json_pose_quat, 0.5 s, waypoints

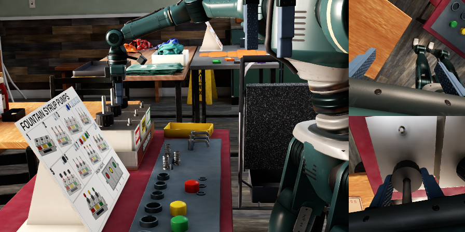R 397 -664 143, 0 0 -100, 22 98 0, 50. L 321 340 409, 0 0 -100, 0 -100 0, 110. Base. Camera 679 1116 499, -25 -94 -23, -96 26 -3
{"right": {"position": [0.397, -0.664, 0.143], "rotation": [0.000, 0.110, 0.994, 0.001], "gripper": 0.050}, "left": {"position": [0.321, 0.340, 0.409], "rotation": [0.000, -1.000, 0.000, 0.000], "gripper": 0.110}, "base": [0.000, 0.000, 0.000]}

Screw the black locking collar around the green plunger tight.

{"right": {"rotation": [0.004, -0.046, 0.999, 0.000], "gripper": 0.061}, "left": {"position": [0.321, 0.340, 0.410]}}
